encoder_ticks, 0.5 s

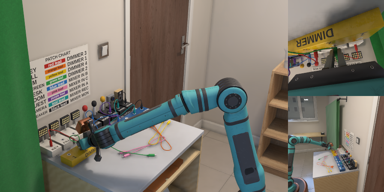R joints -57 12 104 -72 39 95, 619 616 63, 83 19 -52, -22 98 0, 11. Camera -710 1126 949, 76 -50 -41, -54 -84 2
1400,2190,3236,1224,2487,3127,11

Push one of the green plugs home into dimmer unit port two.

1401,2198,3245,1208,2480,3150,0
